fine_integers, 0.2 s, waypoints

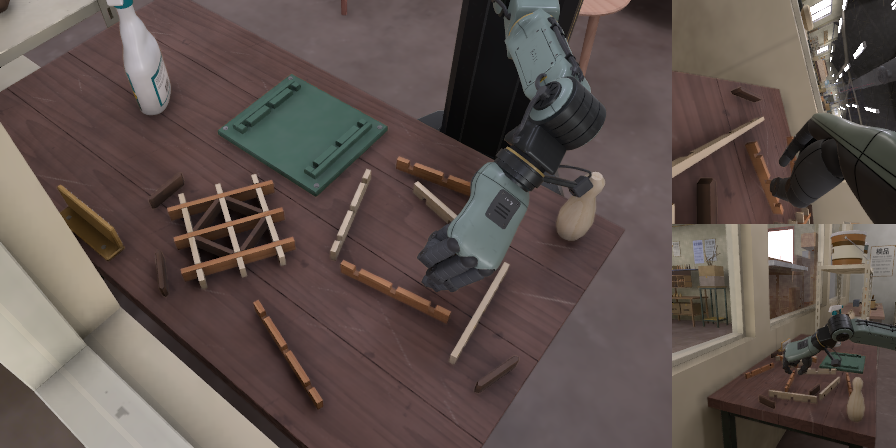R 711 170 78, 20 -52 -83, 97 24 7, 10, tips 20 35 149, 21 77 150, 8 53 89, -14 49 79. Base. Camera 1151 296 777, -50 -33 -80, -52 85 -2
71141,17002,7806,16236,20335,-4102,1020,1952,3534,14884,2068,7672,14997,810,5255,8949,-1390,4852,7950,0,0,0

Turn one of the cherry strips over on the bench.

72654,18935,7393,17534,19403,-4535,1028,1963,3536,14885,2055,7634,14981,805,5262,8967,-1389,4852,7960,-6,0,0
